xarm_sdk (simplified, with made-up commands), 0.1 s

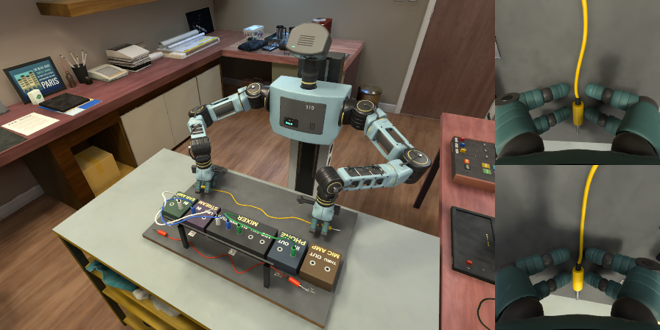R 490 -250 11, 0 0 -100, 96 29 0, 17, tips 19 -16 109, 19 17 109, -19 17 109, -19 -17 109. L 477 216 10, 0 -1 -100, -100 -8 0, 17, tips 19 16 109, 19 -17 109, -19 -17 109, -19 17 109. Base. Camera 1132 319 777, -68 -40 -61, -48 88 -4
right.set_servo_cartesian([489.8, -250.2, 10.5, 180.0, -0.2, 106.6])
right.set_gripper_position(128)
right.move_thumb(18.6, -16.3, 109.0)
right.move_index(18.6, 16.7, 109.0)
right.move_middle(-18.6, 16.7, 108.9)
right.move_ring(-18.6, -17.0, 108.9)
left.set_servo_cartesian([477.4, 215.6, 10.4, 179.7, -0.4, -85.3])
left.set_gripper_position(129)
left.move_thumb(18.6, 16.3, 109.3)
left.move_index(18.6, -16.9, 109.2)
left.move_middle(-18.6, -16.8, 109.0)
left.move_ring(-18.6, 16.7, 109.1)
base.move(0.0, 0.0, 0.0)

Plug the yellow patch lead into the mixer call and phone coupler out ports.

right.set_servo_cartesian([489.3, -249.8, 5.4, 180.0, -0.2, 106.1])
right.set_gripper_position(64)
right.move_thumb(18.6, -11.5, 109.0)
right.move_index(18.6, 11.8, 108.9)
right.move_middle(-18.6, 11.9, 108.9)
right.move_ring(-18.6, -12.1, 108.8)
left.set_servo_cartesian([476.8, 215.4, 5.6, 179.6, -0.3, -85.0])
left.set_gripper_position(65)
left.move_thumb(18.6, 11.5, 109.2)
left.move_index(18.6, -12.0, 109.1)
left.move_middle(-18.6, -11.7, 109.0)
left.move_ring(-18.6, 11.8, 109.0)
base.move(-0.1, 0.1, 0.0)
